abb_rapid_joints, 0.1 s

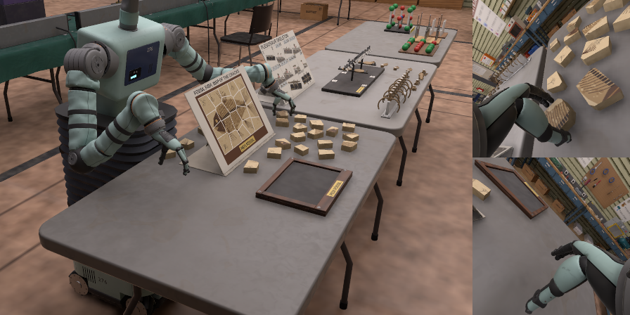R joints 20 26 9 133 68 -130 65, 451 -300 106, 0 0 -100, 100 -9 0, 81, tips 13 -10 103, 18 89 104, 3 90 105. L joints 10 47 10 104 52 -89 64, 480 493 23, 0 1 -100, -86 -51 0, 59, tips 13 -4 105, 18 -75 105, 3 -75 105. Torso joints 182. Base. Camera 1209 -1375 771, -41 80 -44, 89 46 2
T_ROB_R: MoveAbsJ [19.6,25.7,8.9,132.7,67.8,-130.2,65.4], vmax, fine, tool0;
T_ROB_R: g_MoveTo 80.6;
T_ROB_R: Set_thumb [12.6,-10.4,103.3];
T_ROB_R: Set_index [17.8,89.0,104.3];
T_ROB_R: Set_middle [3.4,89.6,105.3];
T_ROB_L: MoveAbsJ [10.1,47.2,10.0,103.8,52.1,-89.3,63.5], vmax, fine, tool0;
T_ROB_L: g_MoveTo 58.9;
T_ROB_L: Set_thumb [12.6,-3.6,104.6];
T_ROB_L: Set_index [17.6,-74.7,105.5];
T_ROB_L: Set_middle [3.0,-75.4,105.0];
Set_torso [182.1];
Set_base [0.0,0.0,0.0];

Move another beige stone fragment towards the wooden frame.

T_ROB_R: Set_thumb [12.6,-10.3,103.3];
T_ROB_L: MoveAbsJ [9.9,48.3,11.5,105.7,54.6,-92.2,64.9], vmax, fine, tool0;
T_ROB_L: g_MoveTo 59.3;
T_ROB_L: Set_thumb [12.7,-3.5,104.5];
T_ROB_L: Set_index [17.6,-74.5,105.4];
T_ROB_L: Set_middle [3.0,-75.5,104.9];
